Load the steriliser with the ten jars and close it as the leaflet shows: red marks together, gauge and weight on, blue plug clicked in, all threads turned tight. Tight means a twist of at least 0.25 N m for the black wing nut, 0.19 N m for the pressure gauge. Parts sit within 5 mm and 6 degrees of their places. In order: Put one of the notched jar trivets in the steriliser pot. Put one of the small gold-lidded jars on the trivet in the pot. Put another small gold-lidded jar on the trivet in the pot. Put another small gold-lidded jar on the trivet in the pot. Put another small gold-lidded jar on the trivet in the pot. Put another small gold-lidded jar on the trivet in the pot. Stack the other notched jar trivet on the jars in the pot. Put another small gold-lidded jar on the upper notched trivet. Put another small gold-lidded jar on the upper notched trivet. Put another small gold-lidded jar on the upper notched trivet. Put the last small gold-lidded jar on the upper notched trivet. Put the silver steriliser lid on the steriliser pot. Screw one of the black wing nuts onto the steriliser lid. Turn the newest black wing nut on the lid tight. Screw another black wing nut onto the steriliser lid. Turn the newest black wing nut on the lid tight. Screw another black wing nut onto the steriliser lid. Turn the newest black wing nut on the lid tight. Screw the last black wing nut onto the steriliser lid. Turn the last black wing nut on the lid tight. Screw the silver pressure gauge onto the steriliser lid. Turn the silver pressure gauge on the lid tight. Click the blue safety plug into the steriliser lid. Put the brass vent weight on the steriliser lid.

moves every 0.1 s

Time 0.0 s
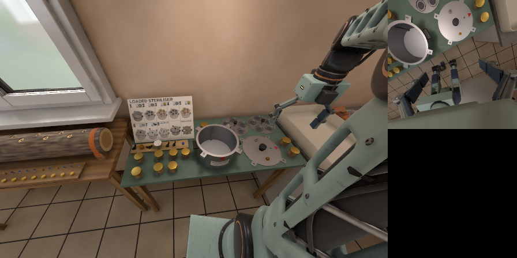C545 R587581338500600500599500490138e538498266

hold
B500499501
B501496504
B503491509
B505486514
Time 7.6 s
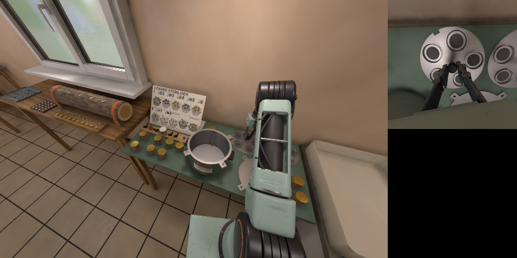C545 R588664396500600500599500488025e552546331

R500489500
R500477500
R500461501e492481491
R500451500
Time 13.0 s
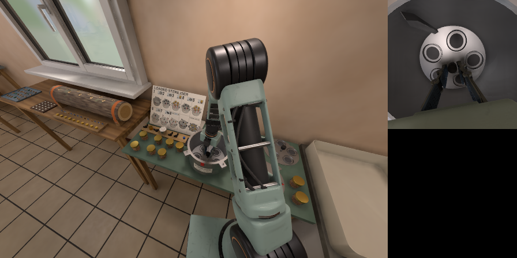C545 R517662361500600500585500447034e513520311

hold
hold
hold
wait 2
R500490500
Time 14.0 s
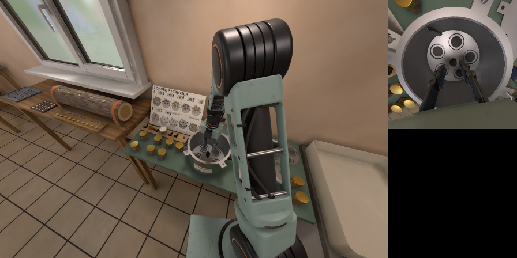C545 R517645363500600501585501447042e514513302

R505456521499498500522
R507464531499497500500
R509472540500496500500
R510481545500495500500
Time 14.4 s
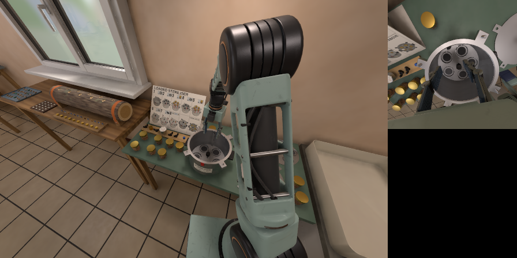C545 R521630378500600501588501452064e517512302

R511488548500495500500
R511494550500495500500
R511498551500495500500
R511506549500496500500
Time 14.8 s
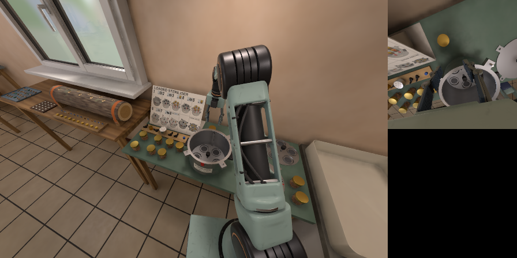C545 R525628399500600499591500459064e519524316

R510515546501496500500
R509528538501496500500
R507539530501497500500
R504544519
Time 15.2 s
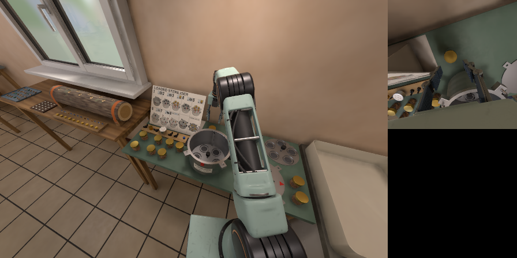C545 R529641414500600498593499463064e522542331

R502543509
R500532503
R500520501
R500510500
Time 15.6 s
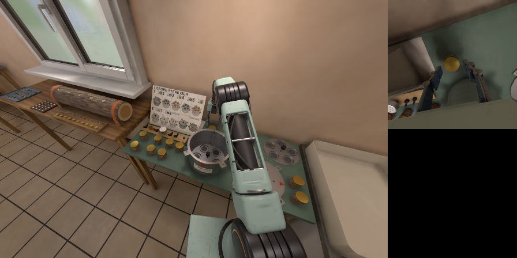C545 R529653416500600499593500463064e523550335

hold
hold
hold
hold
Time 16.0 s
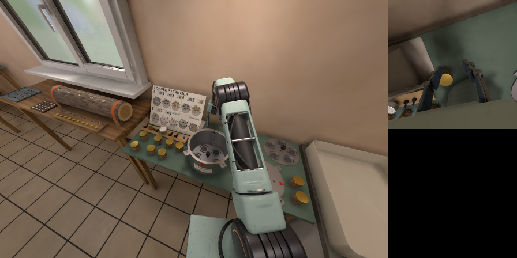C545 R529653416500600500593500463064e523550335

R493500497
R487500493
R487500493
R490500495500499499500
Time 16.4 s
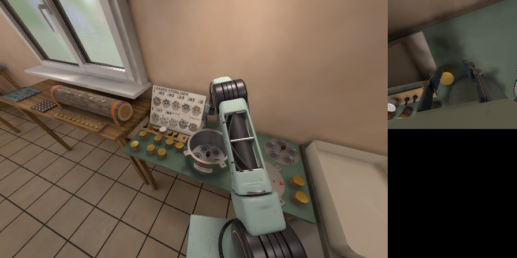C545 R525653414500600500593500463064e520548334

hold
R498500499500500500500
R500500500
hold
hold
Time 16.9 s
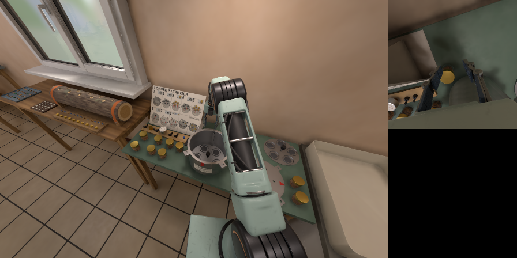C545 R524653413501600500593499464064e519547333

hold
R500489500e497495497
R498478499500497500500e496489494
R493469495500488500500
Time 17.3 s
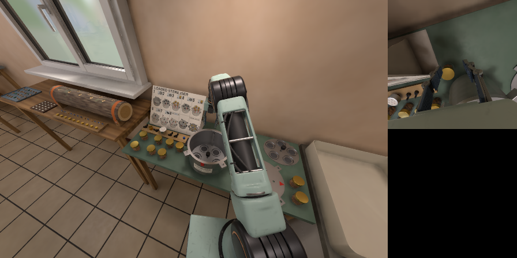C545 R523647413501600500595499468064e519545332

R488469492500478500500
R482482489500469500500
R479501488500464500500
R482520490500469500500
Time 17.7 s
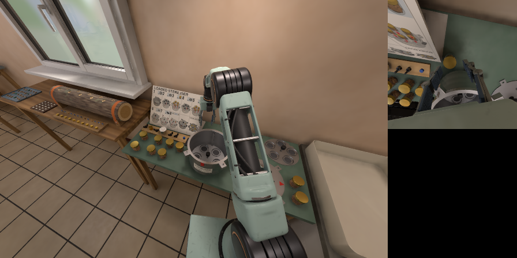C545 R515643408500600501599500514064e518537327

R488531493500479500500
R495530496499489500500
R498519499
R500509500
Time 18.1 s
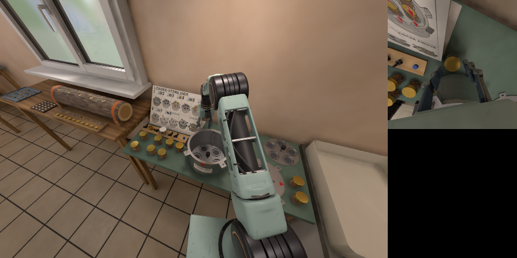C545 R513653407500600500596500528064e517541330

hold
hold
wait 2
R500510500
R501519500
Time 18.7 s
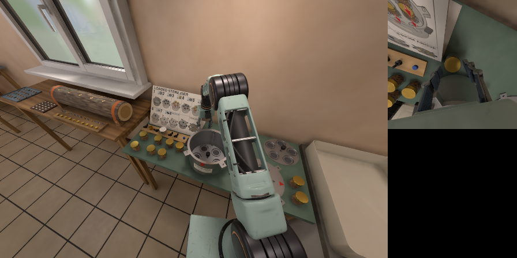C545 R513655407500600500596500528064e517542330

R501521500
R500516500
R500510499
R500503500
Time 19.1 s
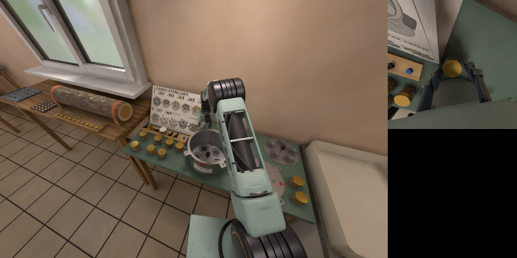C545 R513662406500600500596500528064e517546332

hold
R500499500500500500477
hold
hold
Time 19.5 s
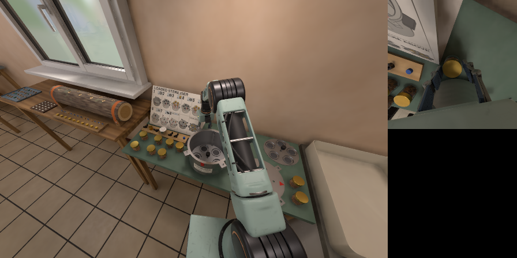C545 R513662406500600500596500528054e517546332

hold
hold
hold
hold
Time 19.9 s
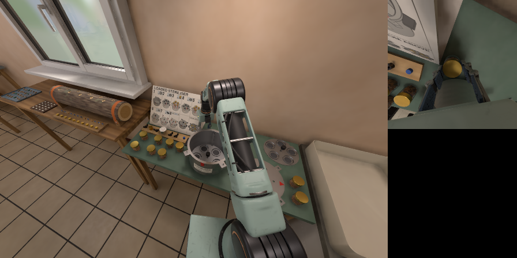C545 R513662406500600500596500528050e517546332

hold
R500490500
R500479500
R500465500
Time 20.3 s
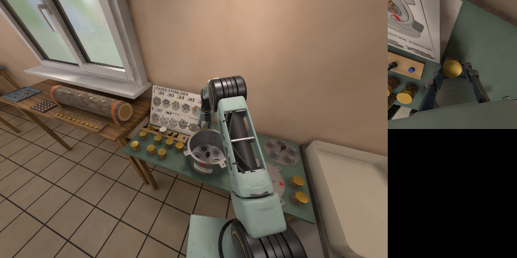C545 R513658407500600500596500528050e518543331

R500456499
R500451498
R500451495
R499451490500499500500
